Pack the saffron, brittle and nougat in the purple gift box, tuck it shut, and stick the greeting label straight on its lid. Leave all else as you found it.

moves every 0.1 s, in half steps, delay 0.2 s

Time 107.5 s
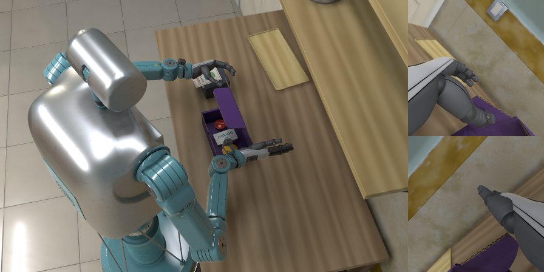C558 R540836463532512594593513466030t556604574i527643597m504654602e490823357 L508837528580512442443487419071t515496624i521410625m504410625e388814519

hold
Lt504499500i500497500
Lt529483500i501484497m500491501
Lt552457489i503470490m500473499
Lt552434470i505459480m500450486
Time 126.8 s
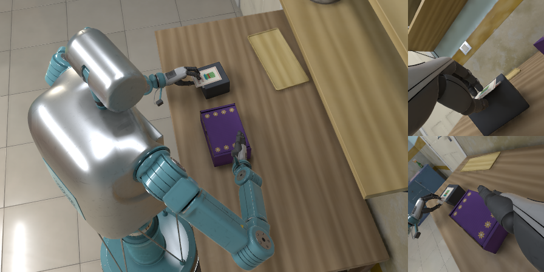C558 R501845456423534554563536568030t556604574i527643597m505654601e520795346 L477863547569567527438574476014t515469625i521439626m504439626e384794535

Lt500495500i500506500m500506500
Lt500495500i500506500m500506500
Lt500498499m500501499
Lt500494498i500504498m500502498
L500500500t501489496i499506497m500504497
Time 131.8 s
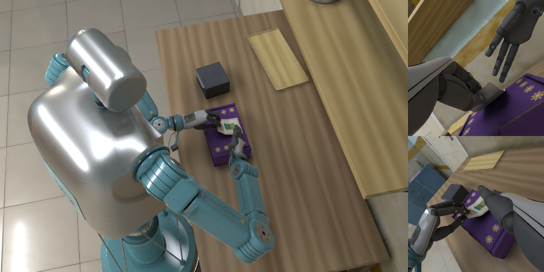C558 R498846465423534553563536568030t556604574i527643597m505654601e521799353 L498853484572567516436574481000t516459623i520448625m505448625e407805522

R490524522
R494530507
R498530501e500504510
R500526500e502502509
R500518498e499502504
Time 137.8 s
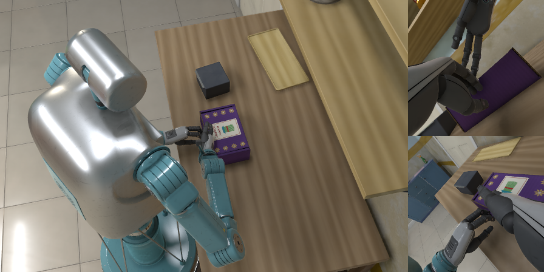C558 R473845467422535552563536569026t556604574i527643597m493646608e503814351 L478868480572567520436574482021t515471625i521436625m504433626e398812519

R510458459m507502498 L473438526e471460544
R509464465m504501499 L473436526e465460541
R506476477 L475440525e467462535
R502490490 L478448521e471466528
L486464515
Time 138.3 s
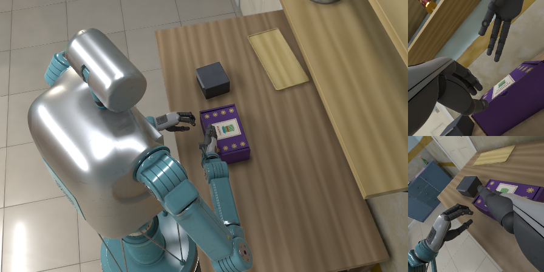C558 R475835457422535552562537569029t556604574i527643597m504653602e507806343 L472853486572567519435574482020t515471625i521436625m504435625e391803528

L494484507
hold
R500500500
hold
L497498503t500505499i500494500m500495500
L494492507t500511499i500488500m500489500
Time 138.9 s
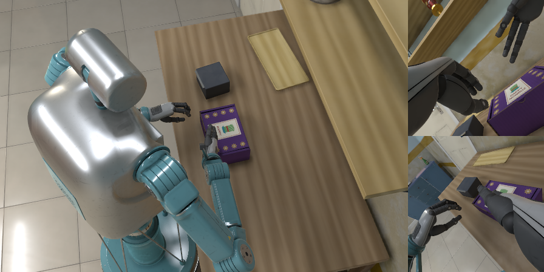C558 R476834456422534552562537569029t556604574i527643597m504653602e508805342 L469845489572567520436574482020t515471625i521436625m504435625e387798533

L493488511t500515499i500485500m500485500
L490486514t500512500
L490484514
L490484514
L491486512
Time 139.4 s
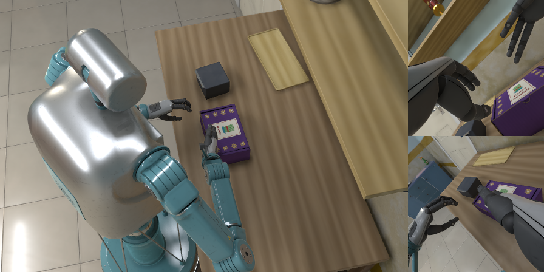C558 R476834456422534552562537569029t556604574i527643597m504653602e508805342 L467842491572567520436574482047t515484624i521422625m504422625e384796534

L491488512
L494490509
hold
hold
hold
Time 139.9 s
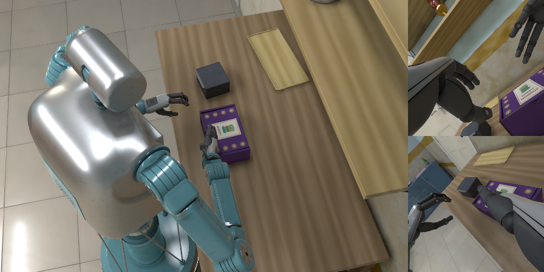C558 R475834456422534552562537569029t556604574i527643597m504653602e508805342 L465839495572567520436574482052t515487624i521420625m504420625e380792536

hold
hold
hold
hold
hold
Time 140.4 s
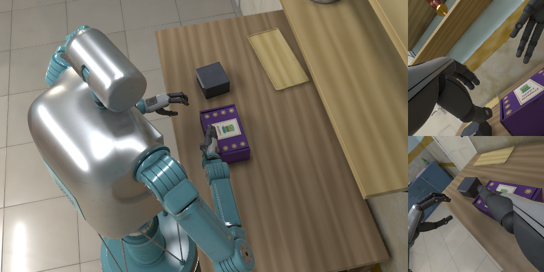C558 R476834456422534552562537569029t556604574i527643597m504653602e508805342 L465839495572567520436574482052t515487624i521420625m504420625e380792536

hold
hold
hold
hold
hold
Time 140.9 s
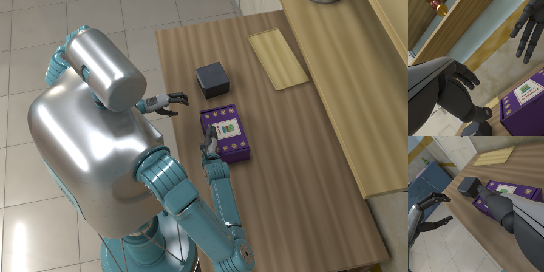C558 R476834456422534552562537569029t556604574i527643597m504653602e508805342 L465839495572567520436574482052t515487624i521420625m504420625e380792536

done
